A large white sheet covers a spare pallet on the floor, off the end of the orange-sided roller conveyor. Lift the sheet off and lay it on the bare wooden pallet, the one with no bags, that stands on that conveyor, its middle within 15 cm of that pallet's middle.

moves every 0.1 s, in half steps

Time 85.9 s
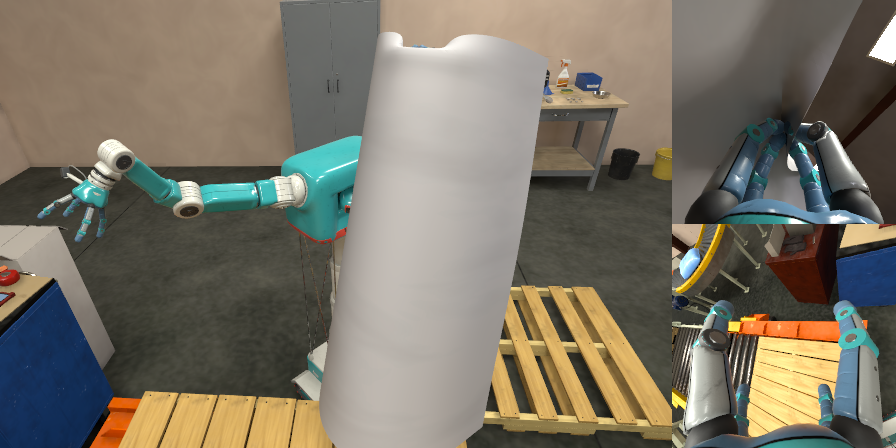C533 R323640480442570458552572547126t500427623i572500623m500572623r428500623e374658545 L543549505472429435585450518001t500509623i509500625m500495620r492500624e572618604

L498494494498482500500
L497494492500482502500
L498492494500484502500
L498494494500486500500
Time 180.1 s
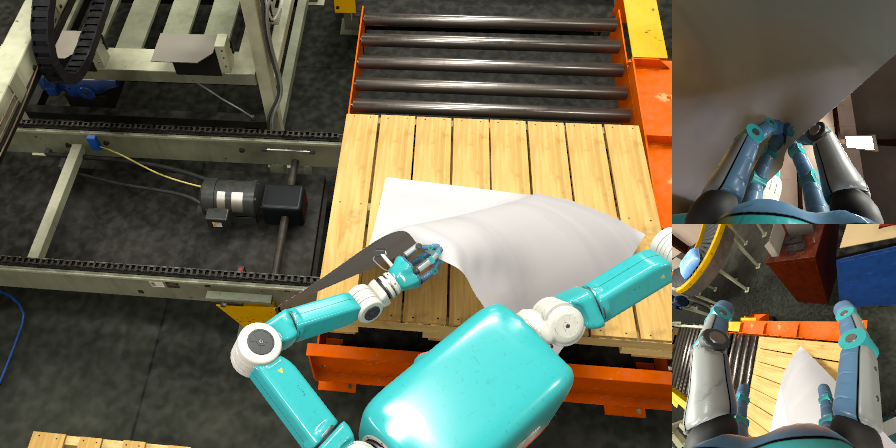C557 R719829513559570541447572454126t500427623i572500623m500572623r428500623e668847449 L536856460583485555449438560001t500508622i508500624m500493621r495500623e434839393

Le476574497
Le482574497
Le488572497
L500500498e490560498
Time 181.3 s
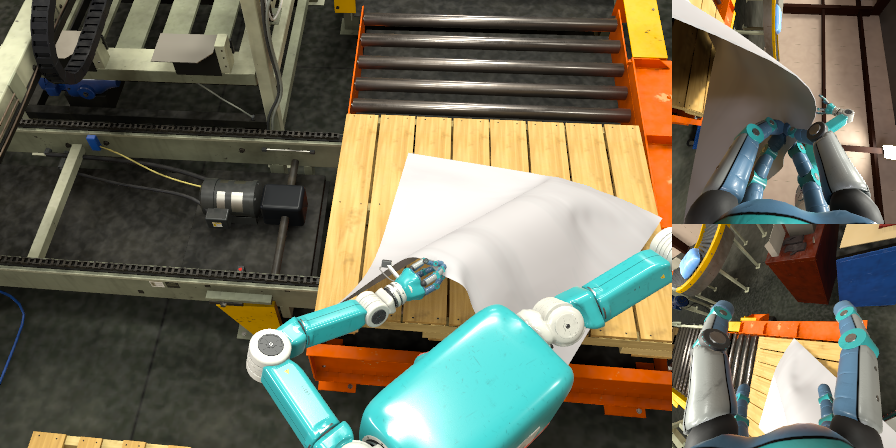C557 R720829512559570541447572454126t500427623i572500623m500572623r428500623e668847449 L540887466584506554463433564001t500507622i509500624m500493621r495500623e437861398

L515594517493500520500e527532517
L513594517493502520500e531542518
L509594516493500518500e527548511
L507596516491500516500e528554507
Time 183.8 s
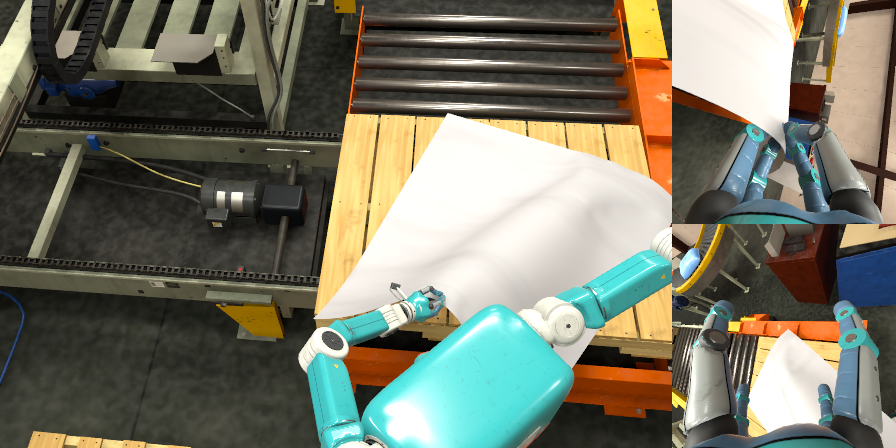C557 R720829512559570541447572454126t500427623i572500623m500572623r428500623e668847449 L545951477575542551485436575001t500508623i508500624m500493620r495500623e466882408

L493498512500490500500
L489496515500486500500
L489496517500484500500
L493496516500484498500
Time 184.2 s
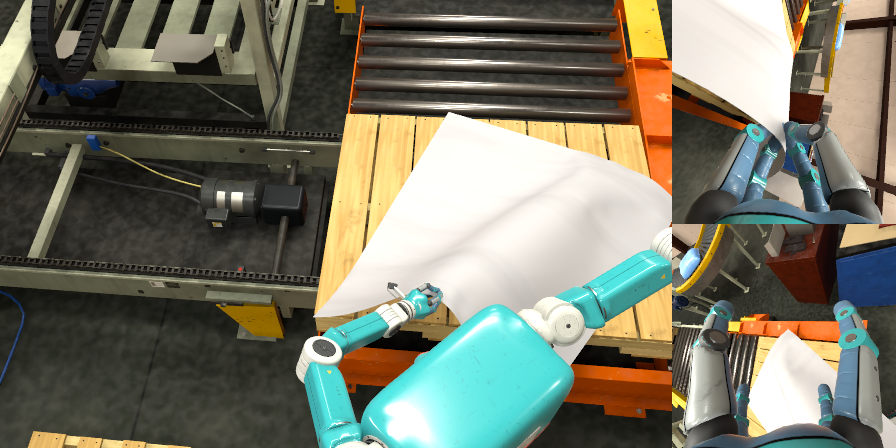C557 R720829512559570541447572454126t500427623i572500623m500572623r428500623e668847449 L543951480570542558477436573001t500508623i509500624m500494620r496500623e462890404

L487498517500484500500e493594446
L479498519500482502500i458500457e504576454
L481498519500484502500e512556467
L489498513500488500500m500535469e515542475
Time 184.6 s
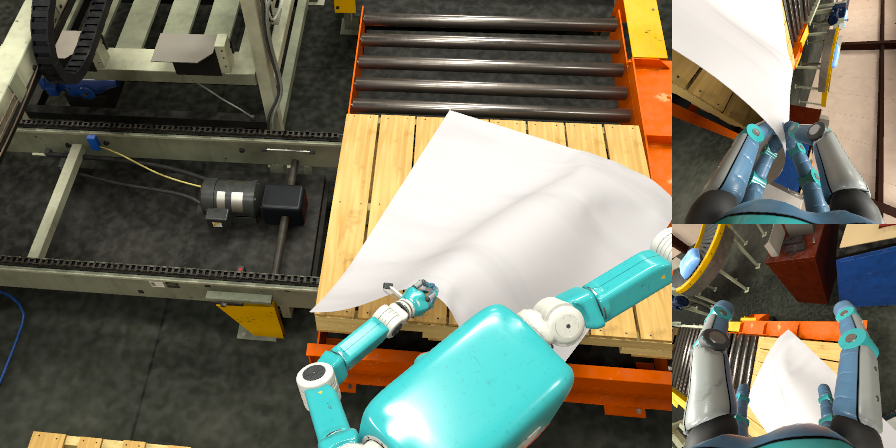C557 R720829512559570541447572454126t500427623i572500623m500572623r428500623e668847449 L540950484563541565470436570001t500508623i509500624m500494619r496500622e462906395

L492498510500490500500e515528483
L496498506e510516490
L500500502500496500500e506510494
L500498502e504506496
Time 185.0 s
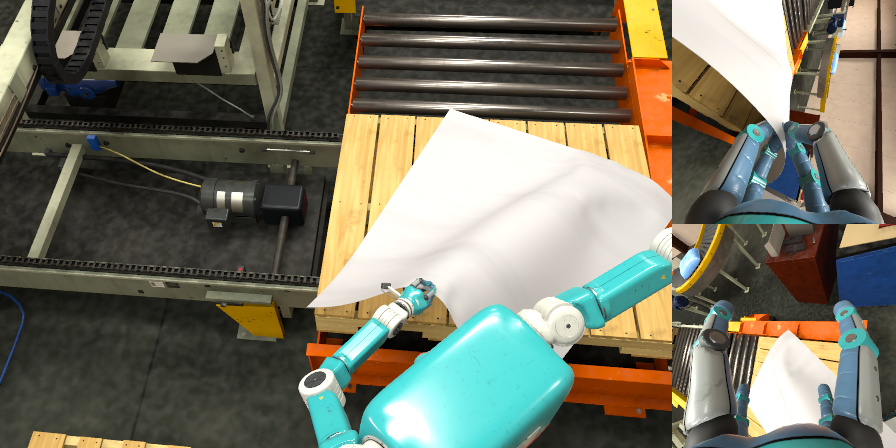C557 R720829512559570541447572454126t500427623i572500623m500572623r428500623e668847449 L538950485561541568467436569001t500508623i509500625m500494619r496500622e463909393

Le504506496
hold
hold
hold
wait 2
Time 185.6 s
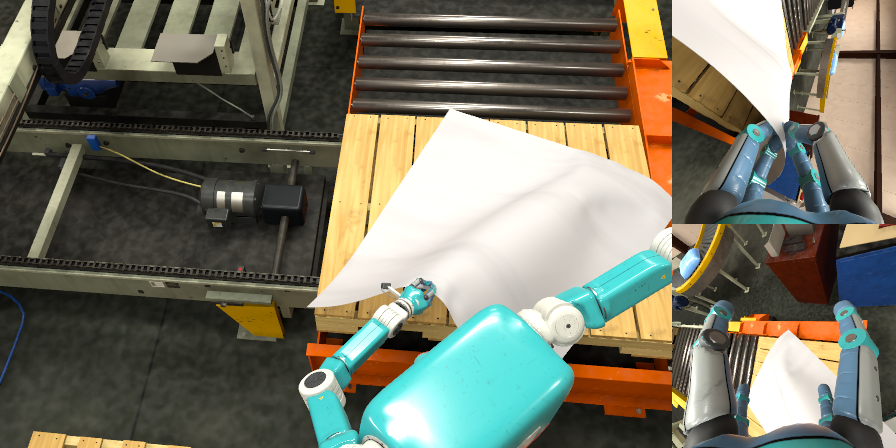C557 R720829512559570541447572454126t500427623i572500623m500572623r428500623e668847449 L538950486561541568466436569001t500508623i509500625m500494619r496500622e463909393

R500500498 L500500500
R500508498e498514506 L500508500e498504506
R502520500e496528510 L500520502e495508512
R500532502e496538510 L500532504e496522510
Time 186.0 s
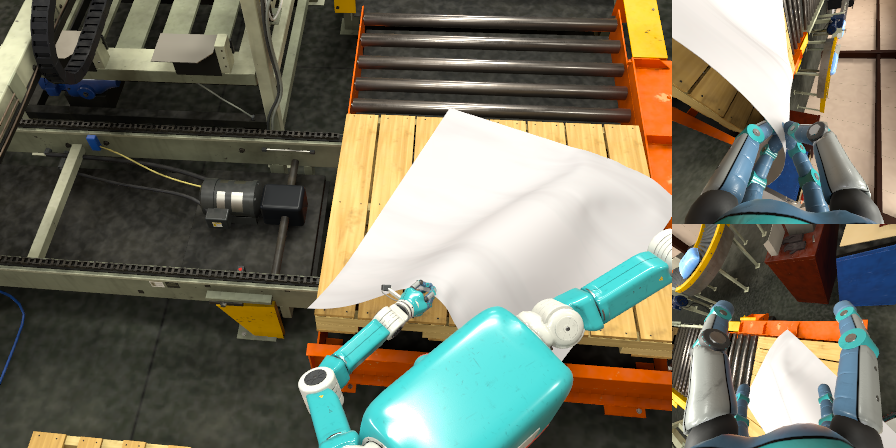C557 R720832513559570541447572454126t500427623i572500623m500572623r428500623e667850450 L538954486561541568466436569001t500508623i509500625m500494619r496500622e463909395

R500542500e498546506 L500540502e498532508
R500550498e500556504 L498550500e502538506
R500550498e502556502 L500550500e504538504
R502546498e500548502 L500544500e504540502
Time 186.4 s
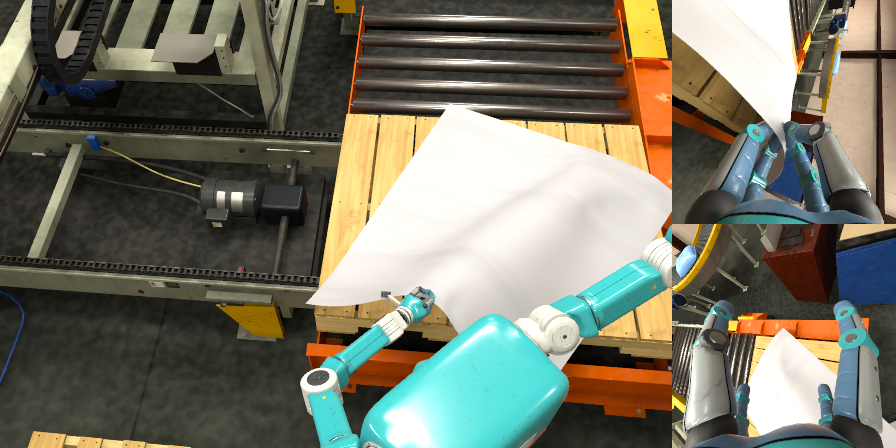C557 R720843513559570541447572455126t500427623i572500623m500572623r428500623e667861451 L538965486561541568466436569001t500508623i509500625m500494619r496500622e462916397

R502540498e498542504 L500538500e502540500
R500534498e498540504 L500534500e500538500
R498536500e498540504 L500536500e500538502
R500540500e498542504 L500540500e500540502
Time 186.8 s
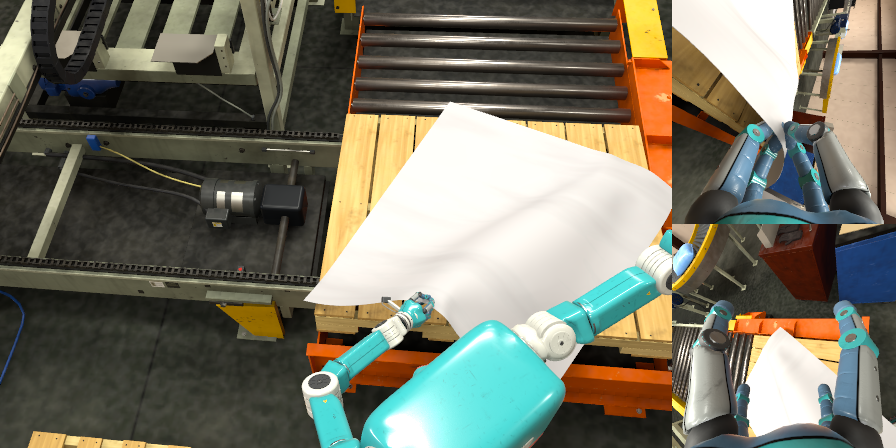C557 R720852512559570541447572454126t500427623i572500623m500572623r428500623e667871452 L538974486561541568466436569001t500508623i509500625m500494619r496500622e462924397

R502540498e498544504 L500540500e500542500
R500538498e498542504 L500538500e500542500
R500538498e498542504 L500538500e500542500
R500540500e498542506 L500538500e500540502
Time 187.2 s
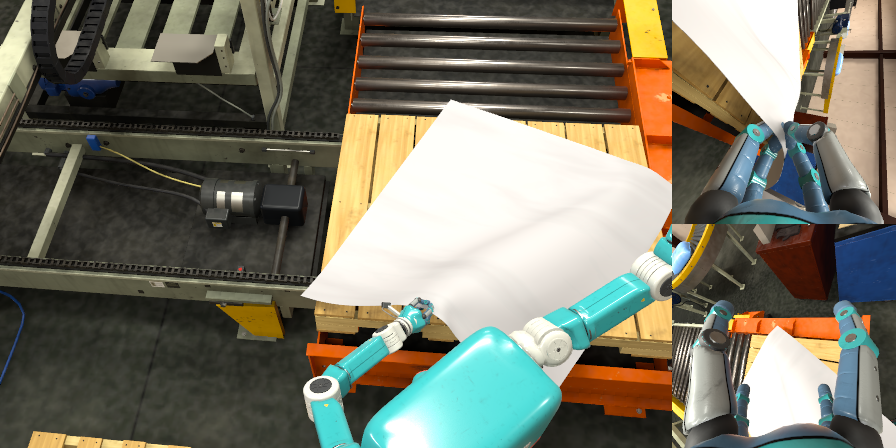C557 R720861512559570541447572455126t500427623i572500623m500572623r428500623e667880453 L538983486561541568466436569001t500508623i509500625m500494619r496500622e462933398

R500540500e498544506 L500540500e500540502
R502540500e498544506 L500540500e500540502
R500538498e498542506 L500538500e500540502
R500536498e496540508 L500534500e498538502
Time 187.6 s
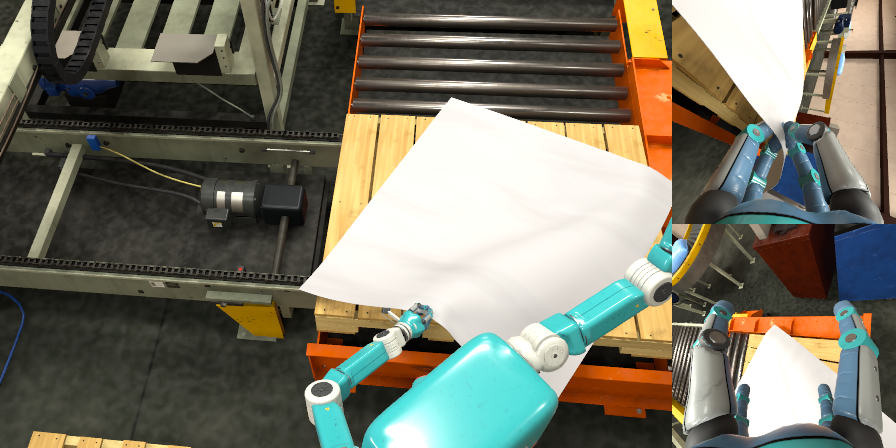C557 R720870512559570541447572454126t500427623i572500623m500572623r428500623e666890454 L538992486561541568466436569001t500508623i509500625m500494619r496500622e462941398

R500528498e494532510 L500526500e494532504
R500518498e492522510 L500516500e494522506
Re494510508 Le498508504
hold
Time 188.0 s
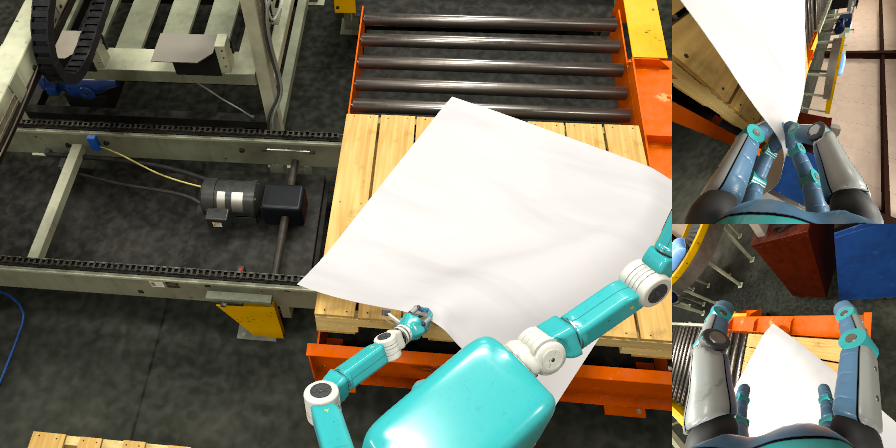C557 R719873512559570541447572454126t500427623i572500623m500572623r428500623e665895456 L538995486561541568466436569001t500508623i509500625m500494619r496500622e461946399

L500498500500498502500
hold
R502498500
hold
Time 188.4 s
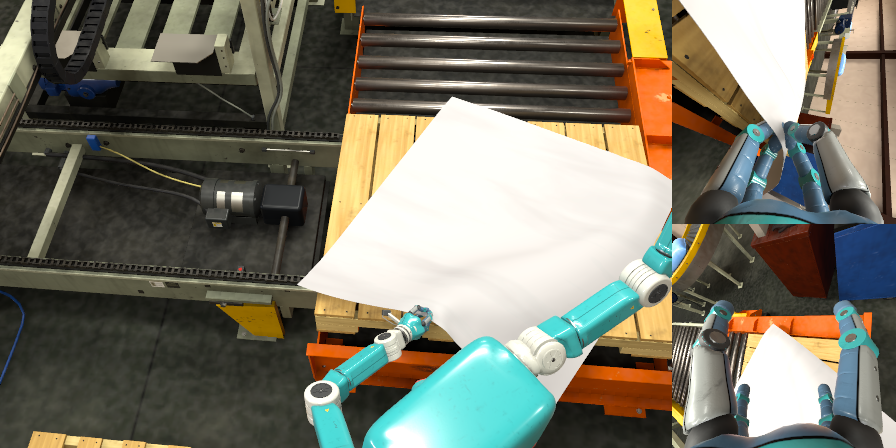C557 R720873512559570541447572455126t500427623i572500623m500572623r428500623e665895456 L538995486561541568467436569001t500508623i509500625m500494619r496500622e461946399

hold
hold
hold
hold
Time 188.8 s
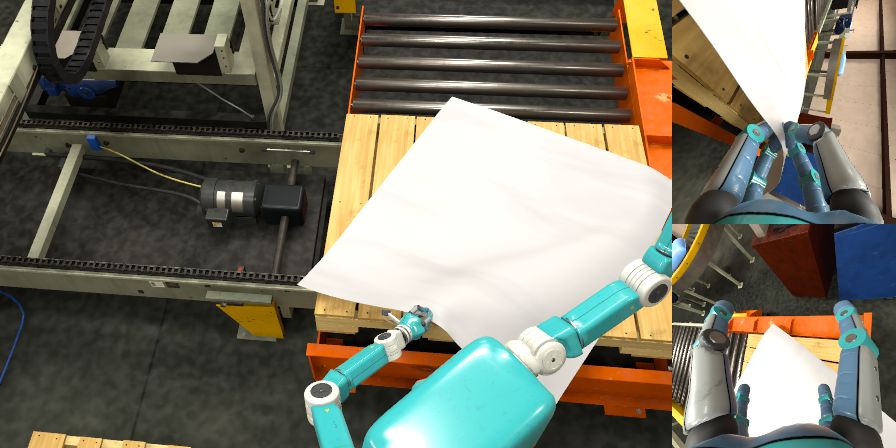C557 R720873512559570541447572455126t500427623i572500623m500572623r428500623e665895456 L538995486561541568467436569001t500508623i509500625m500494619r496500622e461946399

hold
hold
L494498502500494500500
L488498505500488500500
L480498509500482502500
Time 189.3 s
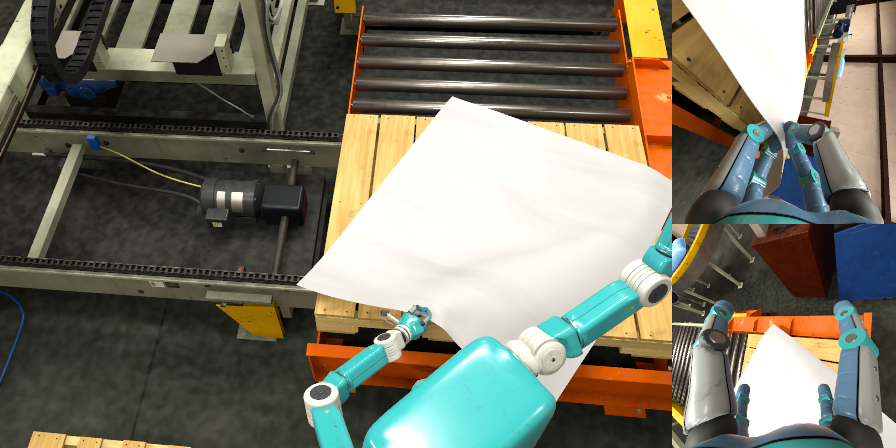C557 R720873512559570541447572455126t500427623i572500623m500572623r428500623e665895456 L537995487558541570464436567001t500508623i509500625m500494619r496500622e461947398

L475498513500480502500
L473500513500478500500
L475500513500478500500i458500456r535500462
L477498511500478502500
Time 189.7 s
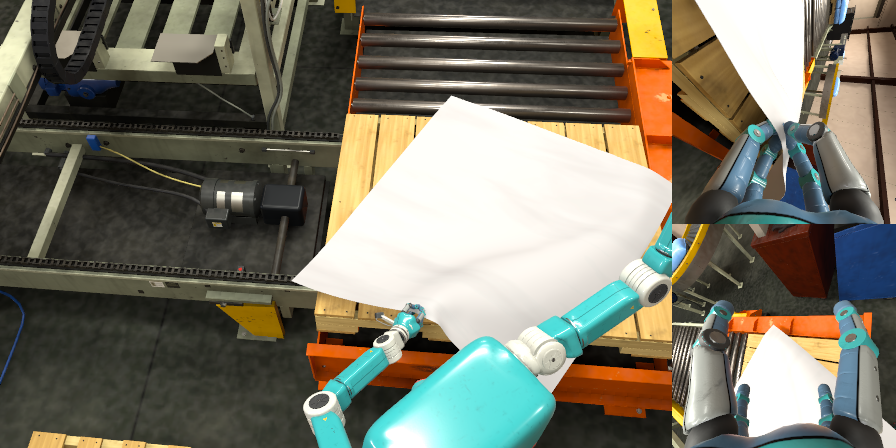C557 R720873512559570541447572455126t500427623i572500623m500572623r428500623e665895456 L531995490548540578455436561001t500508623i508500625m500494619r496500622e461953394

L475498511498478502500
L477498511498480502500
L482498509500482502500
L486498507500486502500
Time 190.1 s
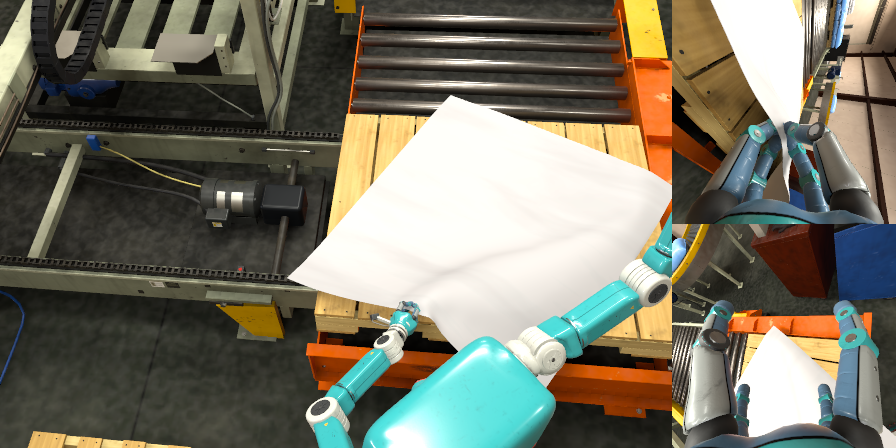C557 R720873512559570541447572455126t500427623i572500623m500572623r428500623e665895456 L527995492537541583447436555000t500508623i508500625m500494619r496500622e464957391

L490498506500488502500
Li459500455
L498498500
hold
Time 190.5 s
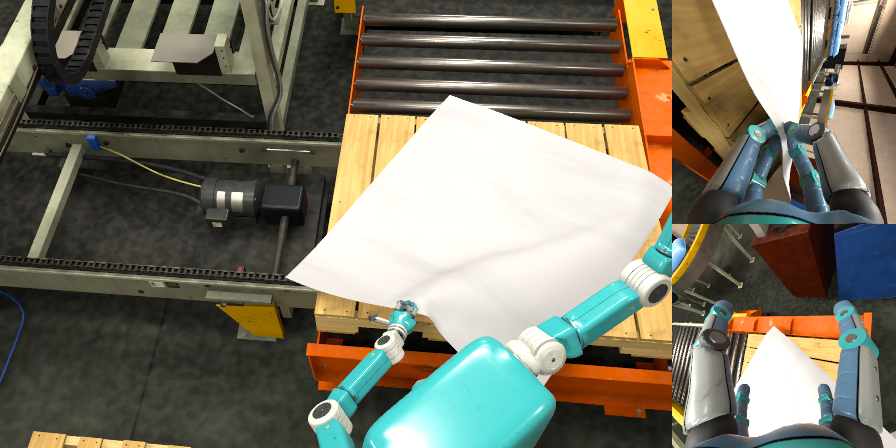C557 R720874512559570541447572455126t500427623i572500623m500572623r428500623e665895456 L525995493534540585445435553000t500508623i508500625m500494619r496500621e465959390

hold
hold
hold
hold
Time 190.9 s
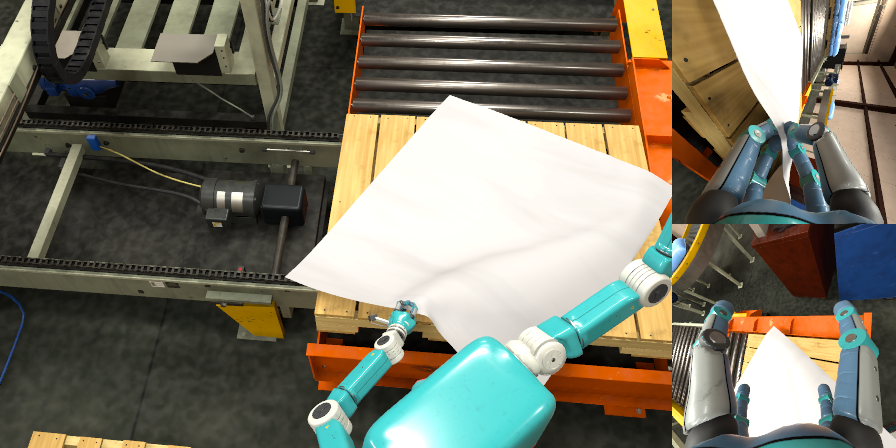C557 R720874512559570541447572455126t500427623i572500623m500572623r428500623e665895456 L525995493534540585445435553000t500508623i508500625m500494619r496500621e465959390

R500502498 L500500500
R500510500e498514504 L500510500e496504508
R500522500e496526508 L500522500e492514510
R500534500e496538508 L500536500r535500463e494528508
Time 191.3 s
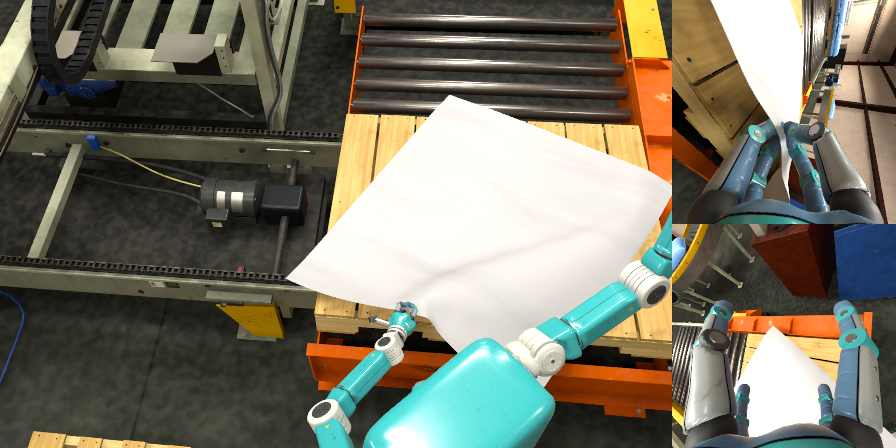C557 R720876512559570541447572455126t500427623i572500623m500572623r428500623e664898456 L525998493534540585445435553001t500508623i508500625m500494619r496500621e464960391

R500544500e498548506 L502544500e498536506
R500554500e500558504 L500554500e502544504
R500550500e498554504 L500550500e500544504
R500542500498500500500e498546504 L500542500e498540504
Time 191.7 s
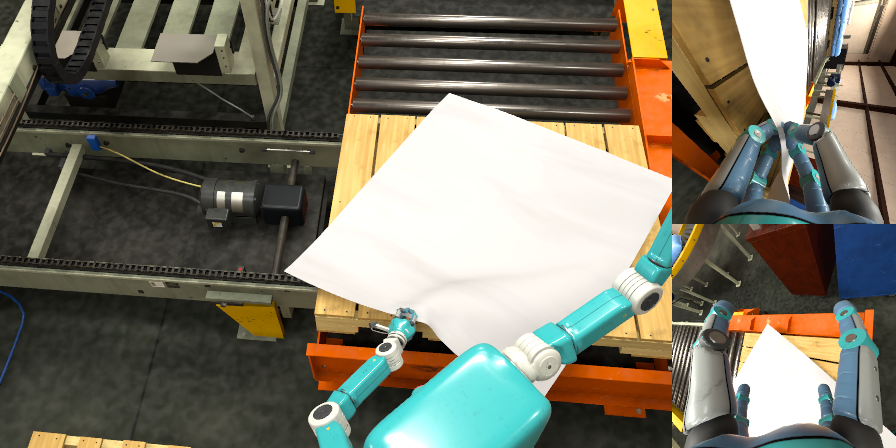C557 R720888513559570541447572455126t500427623i572500623m500572623r428500623e664910457 L525999493534540585445435553000t500508623i508500625m500494619r496500621e463969392

R500538498e498540504 L500538500e498538504
R500538498e500542500 L500540500e498540504
R500542500e500544500 L500542500e498542504
R500540500e500544500 L498540500498498500500e496542504
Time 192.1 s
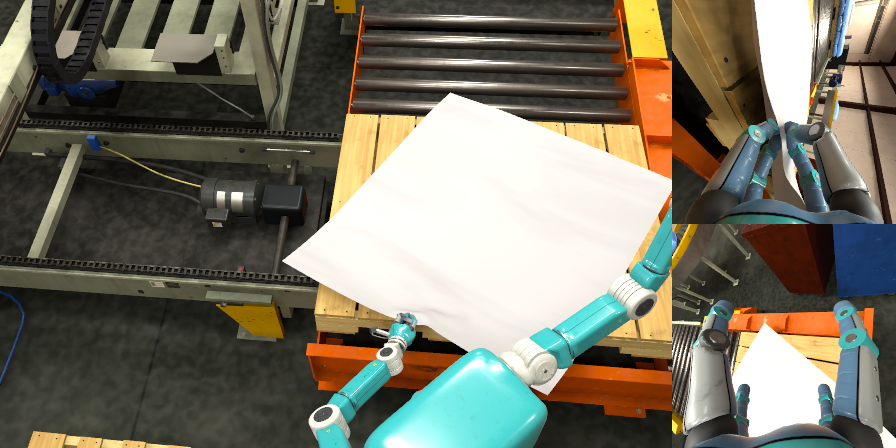C557 R719897513559570540447571454126t500427623i572500623m500572623r428500623e664919458 L525999493533541585445435553000t500508623i508500625m500494619r496500621e463978393

R500540500e500542500 L500540500e496540504
R502540498e500542500 L500540500500500500500e496540504
R502538498e500540500 L500538500e496540504
R500536500e500538500 L500536500e496538504
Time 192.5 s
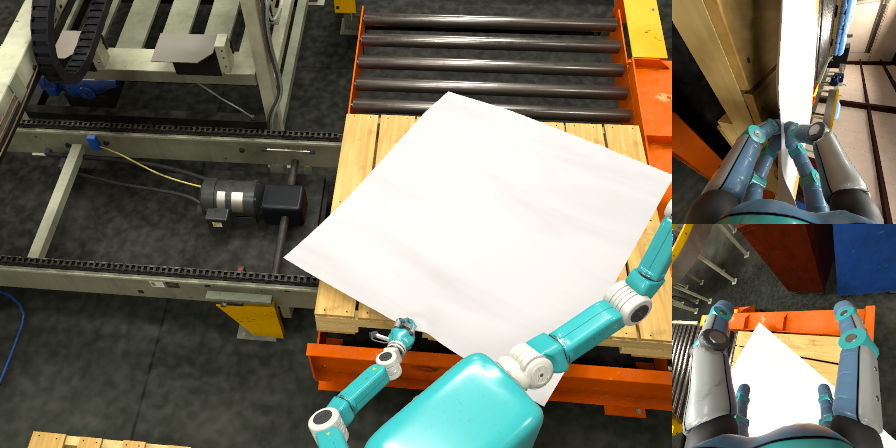C557 R720906513559570540447571454126t500427623i572500623m500572623r428500623e663928458 L525999493535540585445436553000t500508623i508500625m500494619r496500621e461987394

R500534498e498538500 L500534500e496538506
R502526498e496530504 L500526500e490534508
R502514498e496518502 L500512500e492520508
R500502498502500500500 Le498506504
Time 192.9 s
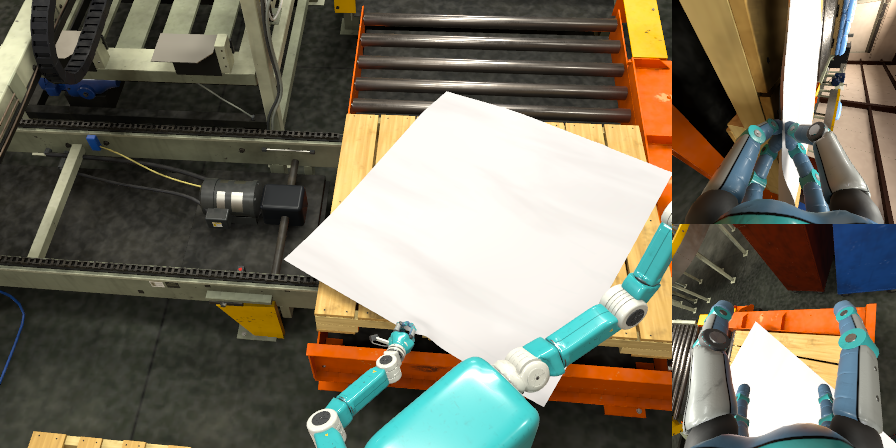C557 R720912513559570540447571454126t500427623i572500623m500572623r428500623e663934458 L525999493535541585445436553000t500508623i508500625m500494619r496500621e459993396

hold
hold
hold
hold
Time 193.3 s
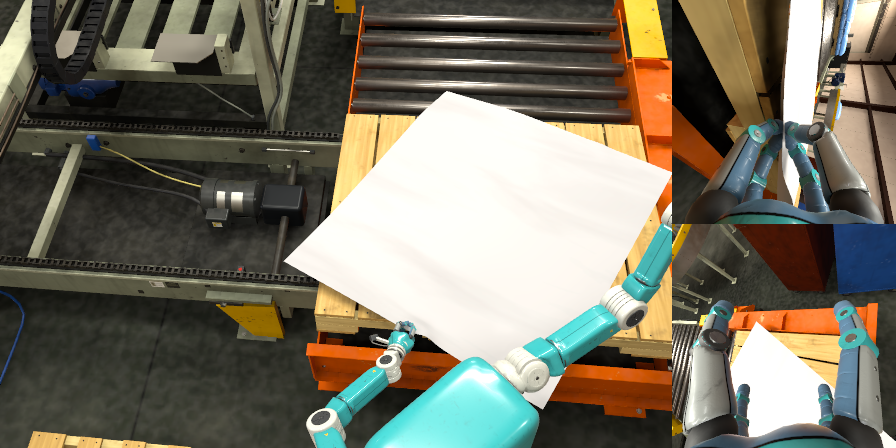C557 R720912512559570541447572455126t500427623i572500623m500572623r428500623e663934458 L525999493535541585445436553000t500508623i508500625m500494619r496500621e459993396

hold
hold
hold
hold
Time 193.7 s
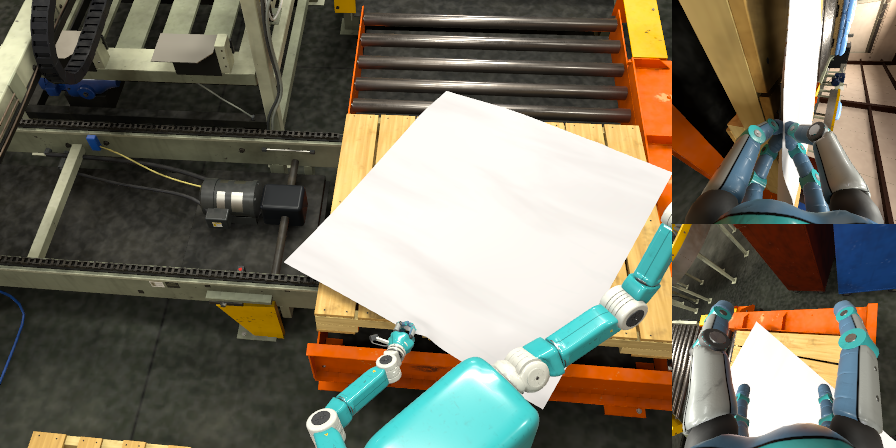C557 R720912512559570541447572455126t500427623i572500623m500572623r428500623e663934458 L525999493535541585445436553000t500508623i508500625m500494619r496500621e459993396

hold
hold
hold
hold
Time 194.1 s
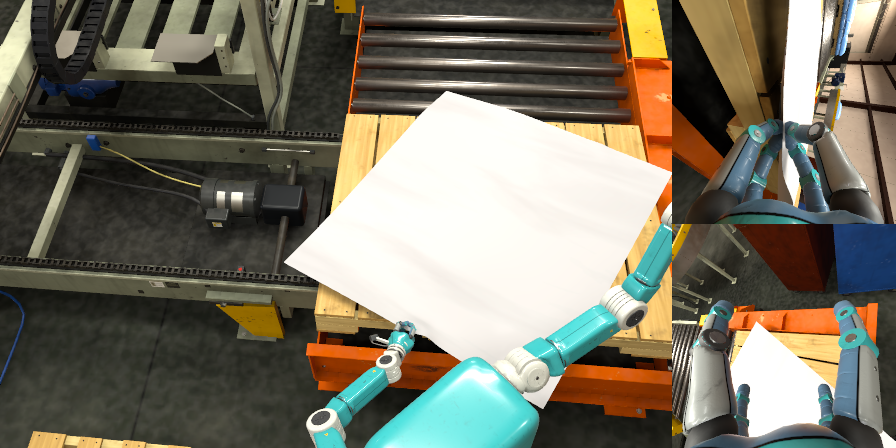C557 R720912512559570541447572455126t500427623i572500623m500572623r428500623e663934458 L525999493535541585445436553000t500508623i508500625m500494619r496500621e459993396

hold
hold
hold
Lt500474479i461500462m500532473r533500468
Lt500490491i479500481m500514490r515500487
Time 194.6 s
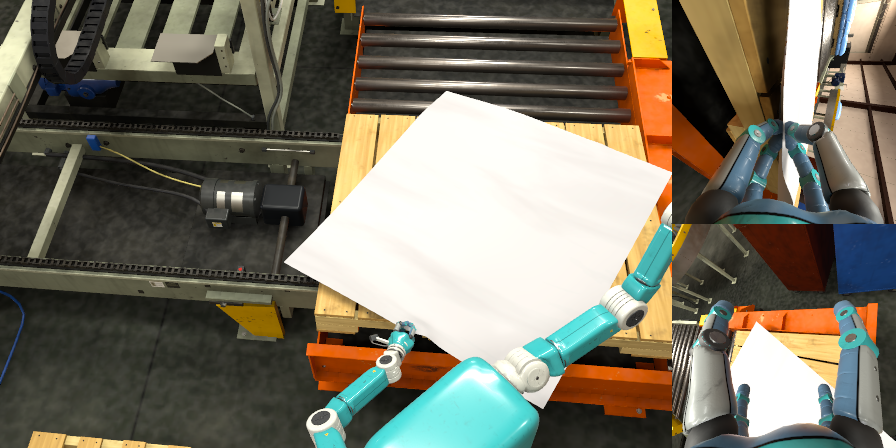C557 R720912512559570541447572455126t500427623i572500623m500572623r428500623e663934458 L525999493535541585445436553000t500508623i508500625m500494619r496500621e459993396

Lt500513499i509500496m500487502r486500500
Lt500523500i523500498m500475504r473500502
Lt500525501i526500499m500473504r472500501
Lt500517501i527500500m500480502r479500501
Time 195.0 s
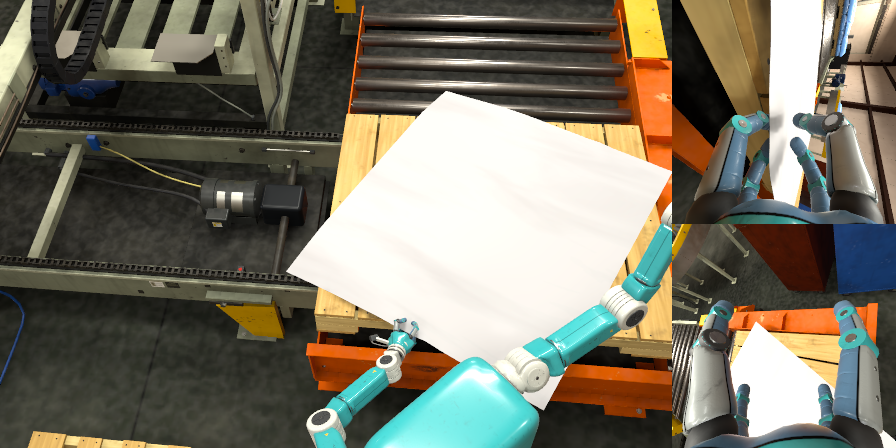C557 R720912512559570541447572455126t500427623i572500623m500572623r428500623e663934458 L525999493534541585445436553038t500527623i523500623m500476622r476500623e459993396

Lt500506501i518500499m500492501r491500501
Li512500498r499500500
Lt500499500i506500499
Lt500499500i496500501m500501500
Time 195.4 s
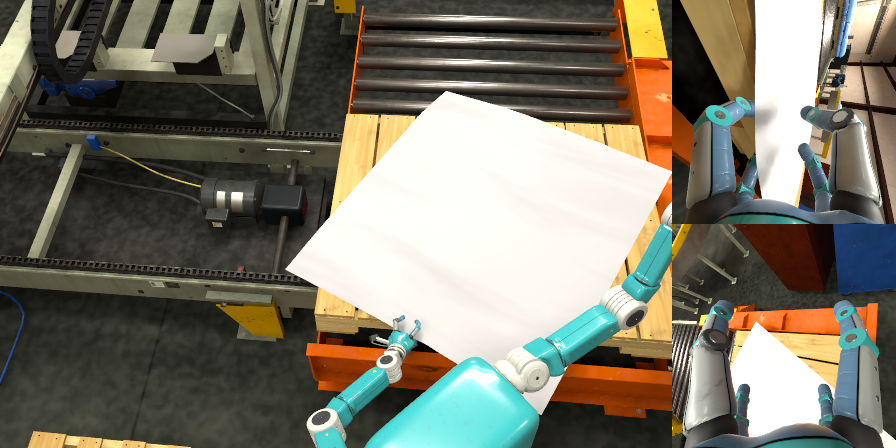C557 R720912512559570541447572455126t500427623i572500623m500572623r428500623e663934458 L525999493534541585445436553052t500533623i541500621m500467623r468500623e459993396

Li492500502
Li491500502
hold
Li496500500
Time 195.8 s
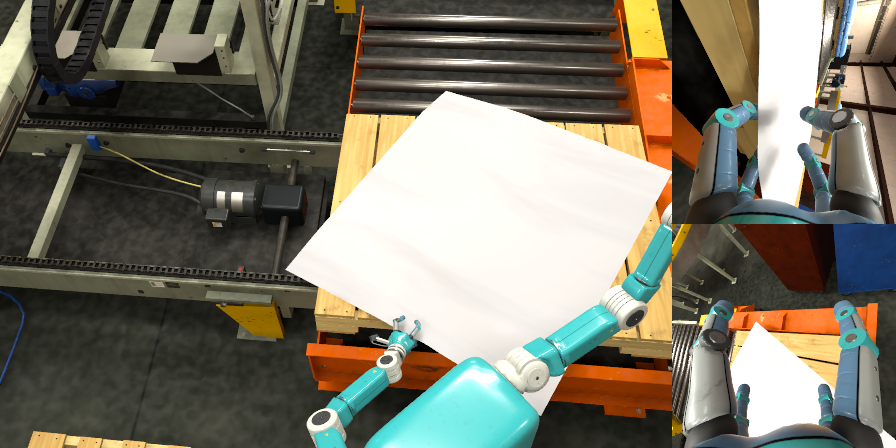C557 R720912512559570541447572455126t500427623i572500623m500572623r428500623e663934458 L525999493534541585445436553051t500532623i534500623m500468623r468500623e460993396

L496492490i497500500
L490482467
L479470445i497500500
L472454427
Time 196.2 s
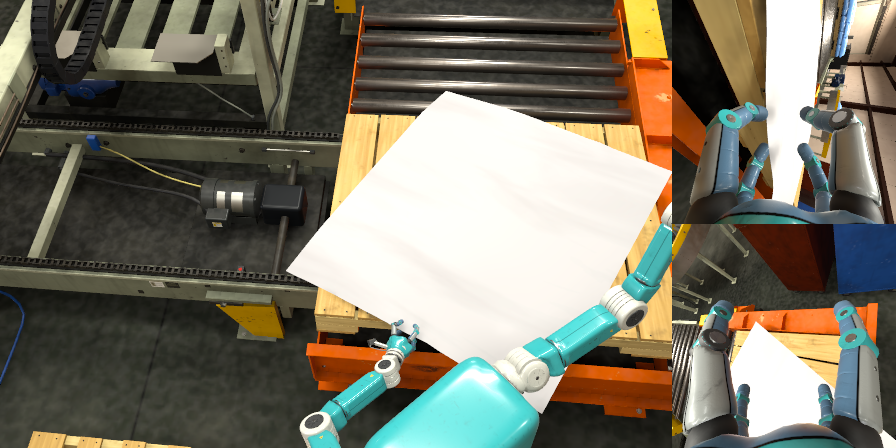C557 R720912512559570541447572454126t500427623i572500623m500572623r428500623e663934458 L523999489534541585445436553051t500532623i532500623m500468623r468500623e453993392

L472438423i499500500
L475424433i501500500
L480418449
L486420461
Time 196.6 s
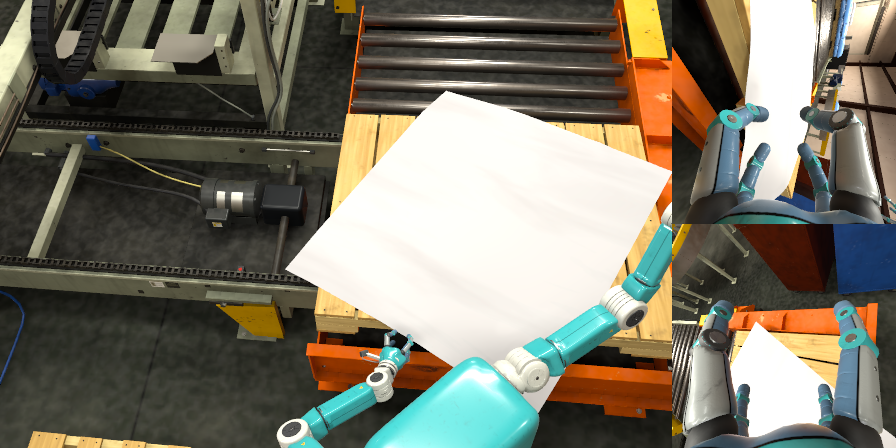C557 R720912512559570541447572455126t500427623i572500623m500572623r428500623e663934458 L517999472534541585445436553051t500532623i531500623m500468623r468500623e438988387

L491432472
L493446480
L495462488
hold
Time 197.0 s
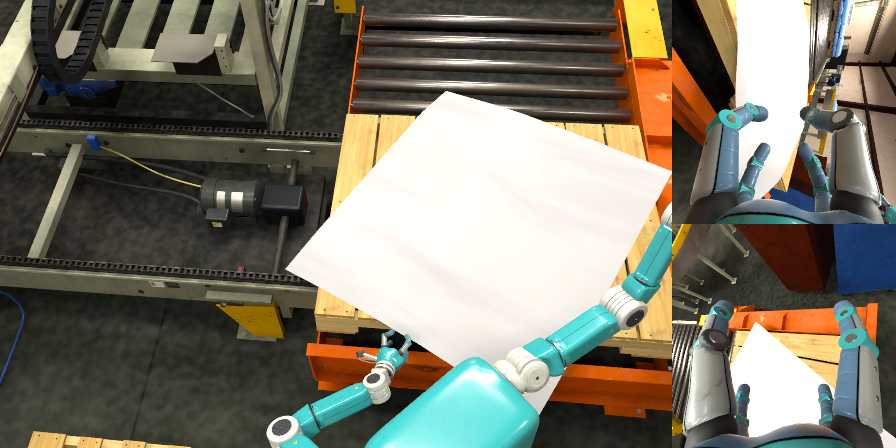C557 R720912512559570541447572455126t500427623i572500623m500572623r428500623e663934458 L515999467534541585445436553051t500532623i532500623m500468623r468500623e433982387

hold
hold
hold
hold
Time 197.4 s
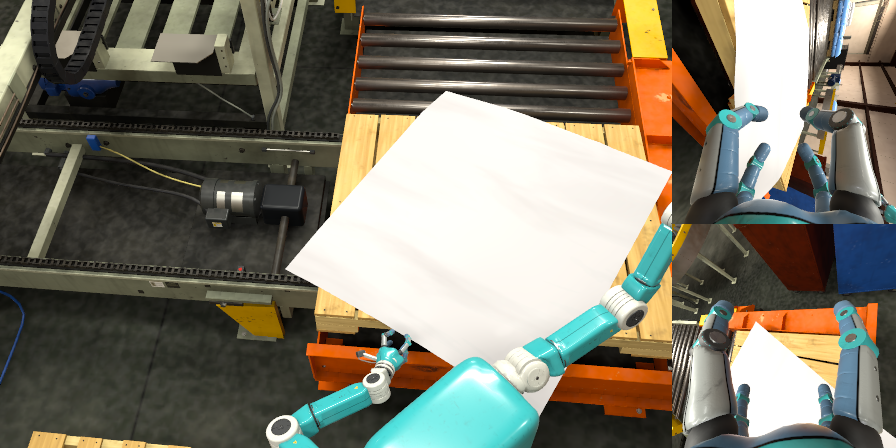C557 R720912512559570541447572455126t500427623i572500623m500572623r428500623e663934458 L515999467534541585445436553051t500532623i532500623m500468623r468500623e433981387

hold
hold
hold
hold
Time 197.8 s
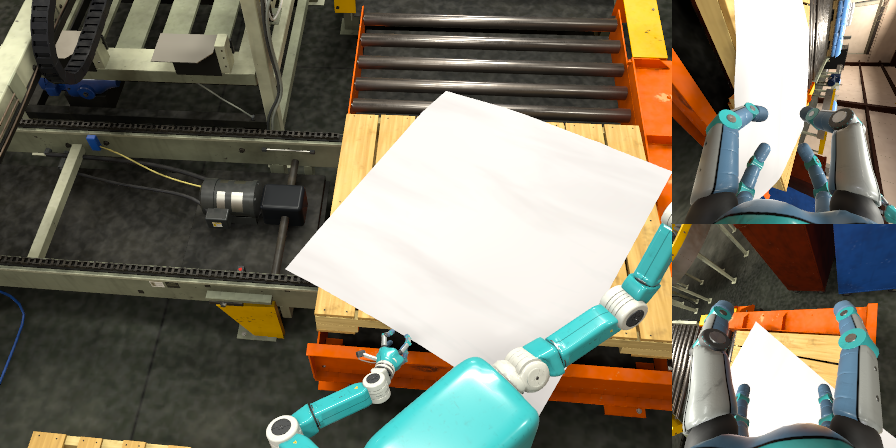C557 R720912512559570541447572455126t500427623i572500623m500572623r428500623e663934458 L515999467534541585445436553051t500532623i532500623m500468623r468500623e433981387

hold
hold
hold
hold
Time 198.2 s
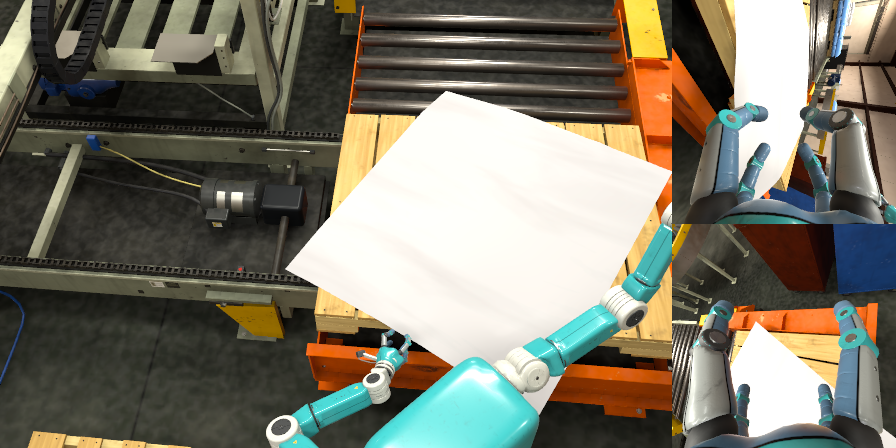C557 R720912512559570541447572455126t500427623i572500623m500572623r428500623e663934458 L515999467534541585445436553051t500532623i532500623m500468623r468500623e433981387

hold
hold
hold
hold
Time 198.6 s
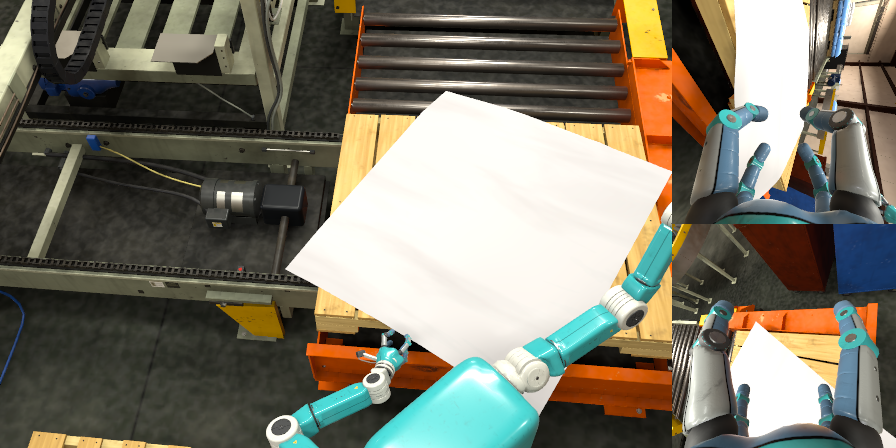C557 R720912512559570541447572455126t500427623i572500623m500572623r428500623e663934458 L515999467534541585445436553051t500532623i532500623m500468623r468500623e433981387

hold
hold
hold
hold
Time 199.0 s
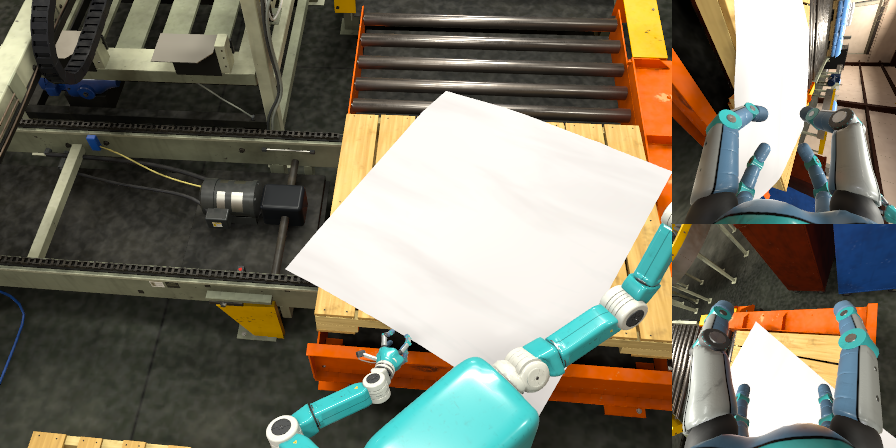C557 R720912512559570541447572455126t500427623i572500623m500572623r428500623e663934458 L515999467534541585445436553051t500532623i532500623m500468623r468500623e433981387

hold
hold
hold
hold
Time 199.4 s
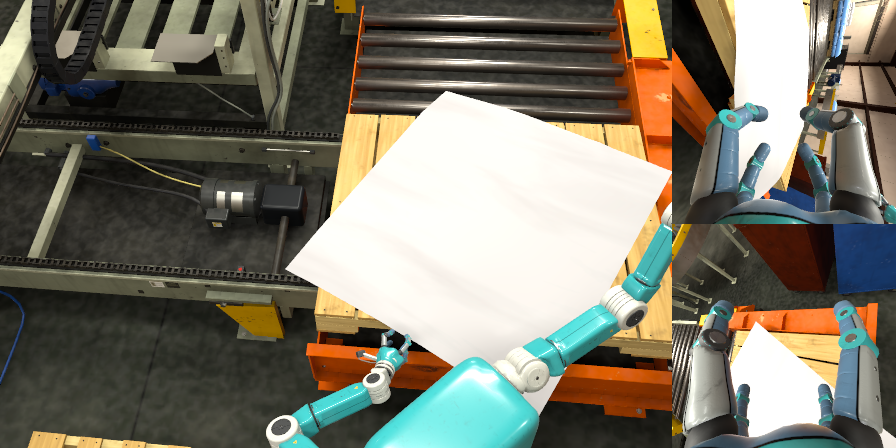C557 R720912512559570541447572455126t500427623i572500623m500572623r428500623e663934458 L515999467534541585445436553051t500532623i532500623m500468623r468500623e433981387

done
